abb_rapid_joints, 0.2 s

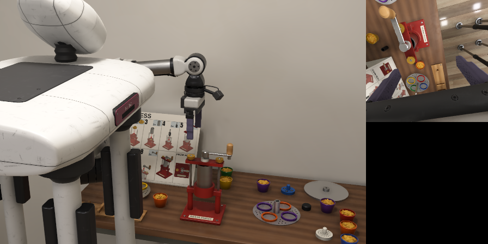R joints -29 115 73 109 61 97 6, 599 -228 354, 0 0 -100, -100 2 0, 110. Torso joints 680. Base. Camera -791 -505 874, 92 21 -33, 23 -97 1
MoveAbsJ [-28.5,114.6,73.4,108.7,61.2,96.5,5.7], vmax, fine, tool0;
g_MoveTo 110.0;
Set_torso [680.5];
Set_base [0.0,0.0,0.0];

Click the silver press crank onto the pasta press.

Stop;
